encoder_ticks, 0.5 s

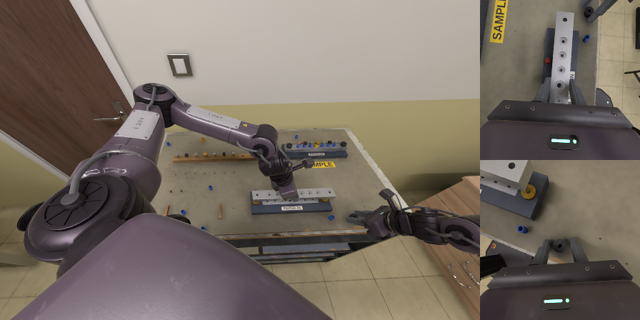R joints 88 51 -114 93 -37 9 -111, 550 -168 30, 22 45 -86, 90 -44 0, 41. L joints 87 47 -102 118 -48 -16 -79, 466 54 93, 31 -40 -87, -78 -62 1, 36. Torso joints 797. Base. Head 36 50. Camera 120 45 624, 52 38 -77, 59 -81 0
3045,2631,756,3105,1631,2147,782,41,3036,2588,884,3390,1501,1861,1155,36,797,0,0,2048,2458,2614

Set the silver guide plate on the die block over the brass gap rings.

3045,2631,756,3104,1632,2148,782,41,3023,2588,878,3382,1517,1854,1139,26,797,0,0,2048,2457,2614
